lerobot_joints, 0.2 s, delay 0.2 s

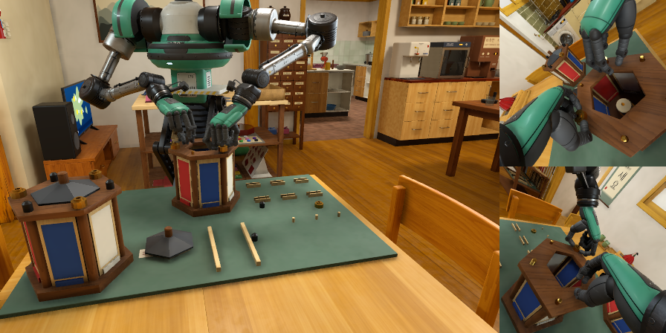R joints 30 22 -63 113 22 -54 18, 364 128 213, 15 22 -96, 55 79 26, 15, tips 15 32 125, 24 62 125, 6 62 125, -10 40 66, -21 39 60. L joints 68 81 -94 118 75 -31 -4, 401 254 196, 1 2 -100, -73 68 0, 11, tips 18 -30 106, 17 -69 107, 7 -43 74, -10 -40 66, -22 -39 59. Torso joints 371. Base. Camera 1255 513 468, -92 -20 -34, -21 98 0
{"right_j1.pos": 30.1, "right_j2.pos": 21.5, "right_j3.pos": -63.5, "right_j4.pos": 112.8, "right_j5.pos": 22.4, "right_j6.pos": -54.0, "right_j7.pos": 17.7, "right_grip.pos": 15, "right_thumb_x.pos": 14.9, "right_thumb_y.pos": 32.2, "right_thumb_z.pos": 124.7, "right_index_x.pos": 23.7, "right_index_y.pos": 61.9, "right_index_z.pos": 125.5, "right_middle_x.pos": 6.2, "right_middle_y.pos": 62.0, "right_middle_z.pos": 125.4, "right_ring_x.pos": -9.6, "right_ring_y.pos": 40.5, "right_ring_z.pos": 66.3, "right_little_x.pos": -20.8, "right_little_y.pos": 39.3, "right_little_z.pos": 59.8, "left_j1.pos": 68.0, "left_j2.pos": 80.8, "left_j3.pos": -94.3, "left_j4.pos": 117.5, "left_j5.pos": 74.8, "left_j6.pos": -31.1, "left_j7.pos": -4.1, "left_grip.pos": 11, "left_thumb_x.pos": 17.6, "left_thumb_y.pos": -30.1, "left_thumb_z.pos": 105.8, "left_index_x.pos": 17.1, "left_index_y.pos": -68.9, "left_index_z.pos": 107.0, "left_middle_x.pos": 6.6, "left_middle_y.pos": -43.3, "left_middle_z.pos": 73.8, "left_ring_x.pos": -9.5, "left_ring_y.pos": -40.1, "left_ring_z.pos": 65.6, "left_little_x.pos": -21.5, "left_little_y.pos": -39.3, "left_little_z.pos": 59.2, "t1.pos": 370.6, "forward.pos": 0.0, "left.pos": 0.0, "turn_left.pos": 0.0}

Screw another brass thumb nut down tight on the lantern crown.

{"right_j1.pos": 29.8, "right_j2.pos": 21.7, "right_j3.pos": -63.8, "right_j4.pos": 111.8, "right_j5.pos": 22.2, "right_j6.pos": -53.1, "right_j7.pos": 17.4, "right_grip.pos": 31, "right_thumb_x.pos": 13.0, "right_thumb_y.pos": 17.9, "right_thumb_z.pos": 126.9, "right_index_x.pos": 23.8, "right_index_y.pos": 62.0, "right_index_z.pos": 125.5, "right_middle_x.pos": 6.2, "right_middle_y.pos": 62.1, "right_middle_z.pos": 125.4, "right_ring_x.pos": -9.7, "right_ring_y.pos": 40.6, "right_ring_z.pos": 66.2, "right_little_x.pos": -21.3, "right_little_y.pos": 38.8, "right_little_z.pos": 59.6, "left_j1.pos": 67.9, "left_j2.pos": 73.4, "left_j3.pos": -90.0, "left_j4.pos": 103.2, "left_j5.pos": 112.5, "left_j6.pos": -47.5, "left_j7.pos": -64.6, "left_grip.pos": 0, "left_thumb_x.pos": 17.9, "left_thumb_y.pos": -34.4, "left_thumb_z.pos": 104.0, "left_index_x.pos": 17.8, "left_index_y.pos": -62.4, "left_index_z.pos": 105.1, "left_middle_x.pos": 6.1, "left_middle_y.pos": -43.2, "left_middle_z.pos": 72.0, "left_ring_x.pos": -10.0, "left_ring_y.pos": -40.0, "left_ring_z.pos": 63.6, "left_little_x.pos": -21.2, "left_little_y.pos": -39.3, "left_little_z.pos": 57.9, "t1.pos": 370.3, "forward.pos": 0.0, "left.pos": -0.1, "turn_left.pos": 0.0}
